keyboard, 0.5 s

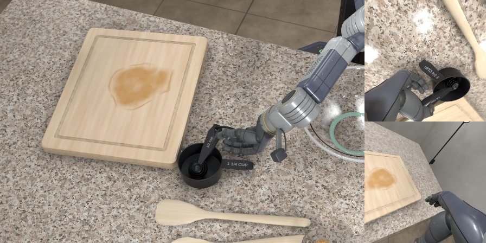R -179 1008 1338, 0 100 0, -93 0 -36, 96, tips 15 -12 123, 21 106 124, 4 106 125, -13 107 122, -28 104 102. L -27 1201 840, -94 25 25, -27 -96 -4, 34, tips 15 -23 124, 21 -73 125, 4 -71 126, -13 -92 122, -26 -90 109. Camera 1264, -9 80 60, 99 11 0

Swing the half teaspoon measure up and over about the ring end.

L> d11 r21 s14 little 0 2 1
